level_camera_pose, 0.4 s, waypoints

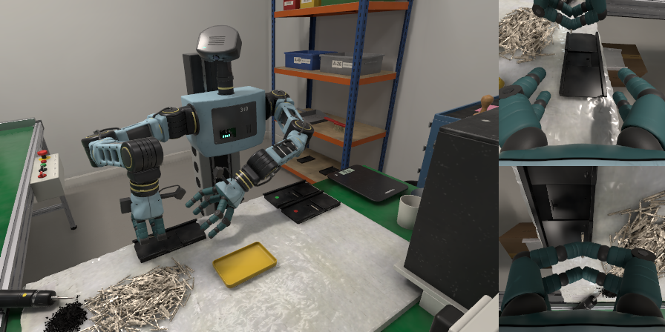R -257 449 546, -10 99 -6, 51 0 -86, 0, tips 19 -3 108, 19 5 108, -19 6 109, -19 -5 109. L -145 450 634, -77 50 -41, -50 -6 86, 92, tips 19 54 131, 19 -54 131, -19 -54 131, -19 54 131. Camera 493, -2 43 90, 100 4 0
R436612387490599494551500414000t500500500i500500500m500500500r500500500 L464612408423550459450494586092t500500500i500500500m500500500r500500500

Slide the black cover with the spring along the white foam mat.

Rt500502499i500497498m500496497r500504497 L459616406424550459450494586081t500495500i500505500m500505500r500495500
